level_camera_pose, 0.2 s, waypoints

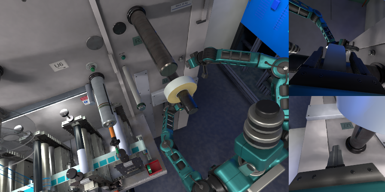R 167 820 723, -34 81 47, -86 -7 -50, 0. L 156 938 608, 51 -84 19, -35 0 94, 78. Camera 2065, -9 84 54, 99 11 0
R542705431466581547414493450000 L539734402551416519465500594078

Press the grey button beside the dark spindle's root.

R536710438463577552414492450000 L553745402551416519466500594094
